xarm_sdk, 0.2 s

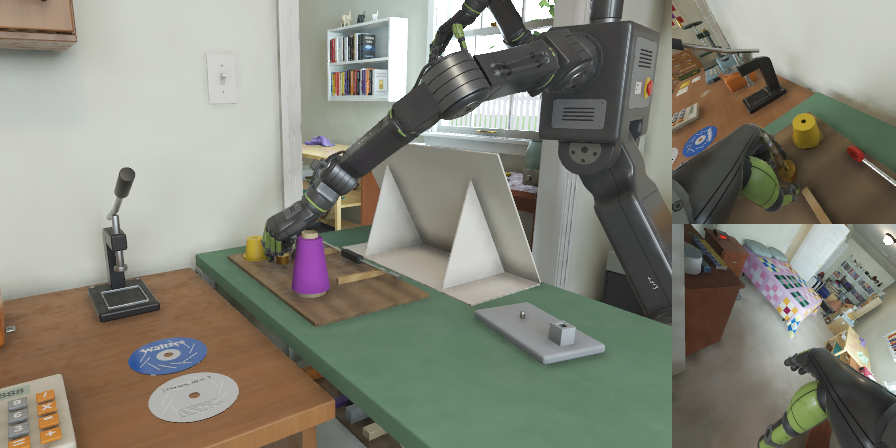R 484 -128 469, 0 0 -100, 100 0 0, 96, tips 15 -12 123, 21 106 124, 4 106 125, -13 107 122, -28 104 102. L 459 595 26, 28 -17 -95, -52 -86 0, 22, tips 15 -21 124, 15 -72 125, 6 -43 74, -10 -40 66, -22 -39 60. Base. Camera -327 1311 361, 64 -73 -24, -75 -66 -1
right.set_servo_cartesian([483.5, -127.6, 468.9, -179.8, 0.1, 90.0])
right.set_gripper_position(850)
right.move_thumb(14.9, -11.9, 123.1)
right.move_index(21.1, 105.6, 124.2)
right.move_middle(3.9, 106.2, 125.3)
right.move_ring(-12.6, 106.7, 121.6)
right.move_little(-28.2, 104.3, 102.2)
left.set_servo_cartesian([459.1, 594.7, 26.3, -180.0, -18.9, -31.1])
left.set_gripper_position(197)
left.move_thumb(14.8, -20.7, 124.3)
left.move_index(15.0, -72.5, 125.4)
left.move_middle(6.3, -43.4, 74.3)
left.move_ring(-9.8, -40.1, 66.2)
left.move_little(-21.7, -39.1, 59.9)
base.move(0.0, 0.0, 0.0)

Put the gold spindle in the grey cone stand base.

right.set_servo_cartesian([483.8, -127.6, 468.8, -179.9, 0.0, 90.0])
left.set_servo_cartesian([459.2, 594.7, 26.5, -180.0, -18.9, -31.1])
left.set_gripper_position(135)
left.move_thumb(14.8, -25.7, 124.3)
left.move_index(15.0, -67.5, 125.4)
left.move_middle(6.3, -43.4, 74.0)
left.move_ring(-9.9, -40.1, 65.8)
left.move_little(-21.5, -39.1, 59.5)
